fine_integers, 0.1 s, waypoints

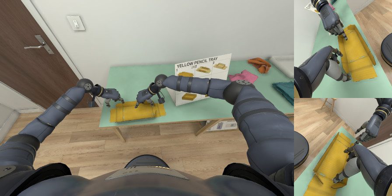R 475 20 83, 0 -4 -100, -12 99 -4, 69, tips 15 -12 123, 15 101 125, 6 44 74, -10 40 66, -21 39 60. L 484 202 90, 0 2 -100, -31 95 2, 51, tips 15 -2 125, 15 -92 126, 6 -44 75, -10 -40 66, -22 -39 60. Base. Head 0 55. Camera 123 1 674, 57 0 -82, 0 -100 0
47459,2037,8320,1857,-31349,579,6920,1473,-1184,12310,1544,10114,12517,590,4358,7436,-996,4005,6626,-2135,3907,5994,48367,20191,8999,-4885,31021,263,5109,1483,-152,12463,1481,-9172,12573,641,-4351,7458,-968,-3976,6632,-2165,-3947,5981,0,0,0,3,9598

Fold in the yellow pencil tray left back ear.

47178,3155,4305,2159,-31353,547,6873,1482,-1212,12234,1547,10534,12342,589,4346,7362,-1004,3938,6600,-2103,3904,6032,50378,23691,8380,-6909,30662,127,4240,1483,-452,12463,1481,-8972,12573,641,-4350,7358,-968,-4076,6632,-2065,-3947,5981,4,1,1,-19,9585
